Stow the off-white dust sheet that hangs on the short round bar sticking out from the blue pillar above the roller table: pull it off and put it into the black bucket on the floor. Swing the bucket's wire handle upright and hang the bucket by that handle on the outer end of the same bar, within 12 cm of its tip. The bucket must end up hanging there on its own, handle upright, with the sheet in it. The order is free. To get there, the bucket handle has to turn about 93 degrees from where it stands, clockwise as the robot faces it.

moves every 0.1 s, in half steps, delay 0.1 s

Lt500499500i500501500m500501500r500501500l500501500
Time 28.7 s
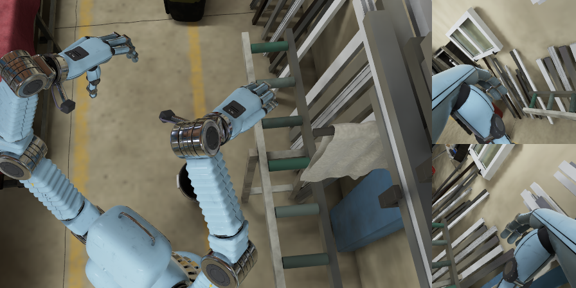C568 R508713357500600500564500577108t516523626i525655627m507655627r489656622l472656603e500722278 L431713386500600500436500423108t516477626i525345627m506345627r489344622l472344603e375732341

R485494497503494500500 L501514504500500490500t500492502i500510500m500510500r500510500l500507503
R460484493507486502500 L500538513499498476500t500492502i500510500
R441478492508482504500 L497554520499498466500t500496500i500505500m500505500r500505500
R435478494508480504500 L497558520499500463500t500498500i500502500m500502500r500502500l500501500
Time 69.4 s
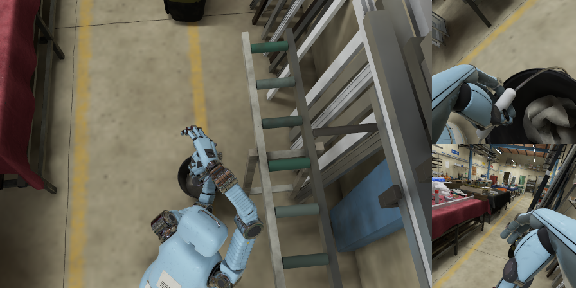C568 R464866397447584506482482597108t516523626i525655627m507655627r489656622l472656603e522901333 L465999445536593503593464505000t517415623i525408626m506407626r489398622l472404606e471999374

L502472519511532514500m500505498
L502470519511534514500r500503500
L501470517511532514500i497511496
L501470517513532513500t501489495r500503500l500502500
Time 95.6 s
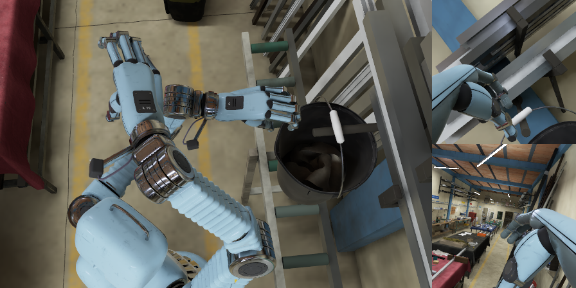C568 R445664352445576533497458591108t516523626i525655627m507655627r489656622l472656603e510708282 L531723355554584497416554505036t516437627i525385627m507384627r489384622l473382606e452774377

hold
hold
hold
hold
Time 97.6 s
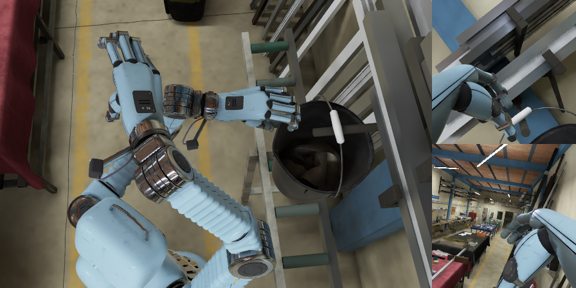C568 R445664352445576533497458591108t516523626i525655627m507655627r489656622l472656603e510708282 L530723355554584497416554505036t516437627i525385627m507384627r489384622l473382606e452774377

hold
hold
hold
hold
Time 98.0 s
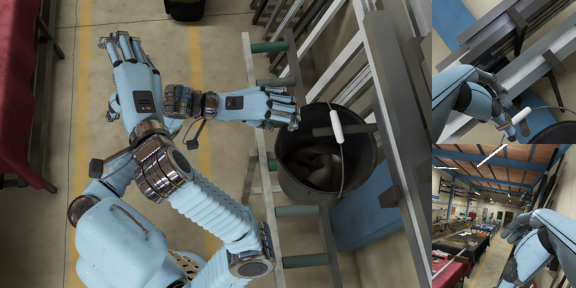C568 R445664352445576533497458591108t516523626i525655627m507655627r489656622l472656603e510708282 L530723355554584497416554505036t516437627i525385627m507384627r489384622l473382606e452774377

hold
hold
hold
hold
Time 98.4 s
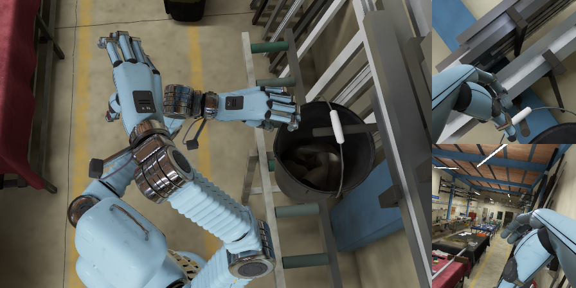C568 R445664352445576533497458591108t516523626i525655627m507655627r489656622l472656603e510708282 L530723355554584497416554505036t516437627i525385627m507384627r489384622l473382606e452774377

hold
hold
hold
hold
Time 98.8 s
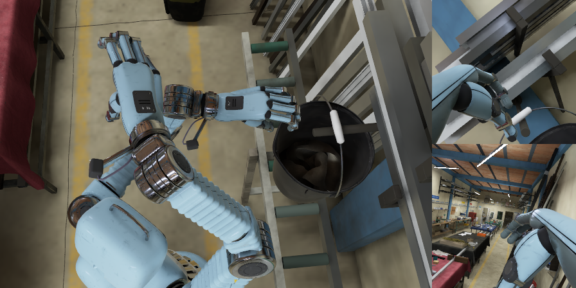C568 R445664352445576533497458591108t516523626i525655627m507655627r489656622l472656603e510708282 L530723355554584497416554505036t516437627i525385627m507384627r489384622l473382606e452774377

hold
hold
hold
hold
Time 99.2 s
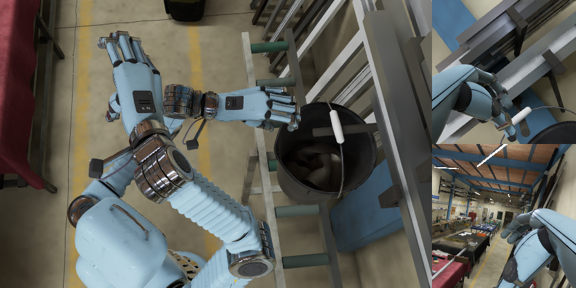C568 R445664352445576533497458591108t516523626i525655627m507655627r489656622l472656603e510708282 L530723355554584497416554505036t516437627i525385627m507384627r489384622l473382606e452774377

hold
hold
hold
hold
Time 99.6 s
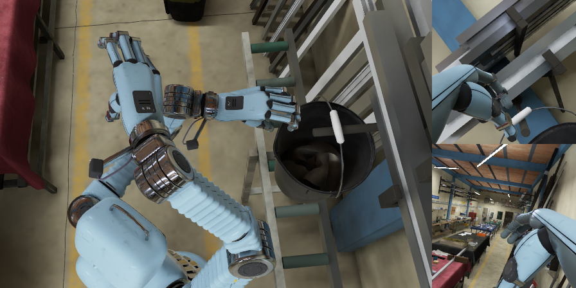C568 R445664352445576533497458591108t516523626i525655627m507655627r489656622l472656603e510708282 L530723355554584497416554505036t516437627i525385627m507384627r489384622l473382606e452774377

hold
hold
hold
